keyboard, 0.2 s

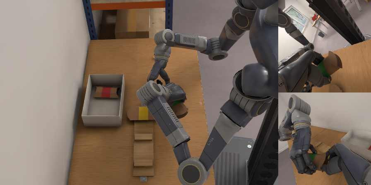R 49 1103 927, 43 61 -66, -86 6 -51, 4, tips 15 33 124, 16 60 125, 6 44 74, -10 40 66, -21 39 59. L 80 1117 879, -6 96 26, -86 9 -50, 41, tips 15 -16 124, 21 -74 125, 4 -70 124, -13 -78 121, -28 -76 109. Base. Camera 1993, -4 76 65, 100 5 0

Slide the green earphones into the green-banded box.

R> d2 s2 k1 x1 L> a1 s1 k1 x15
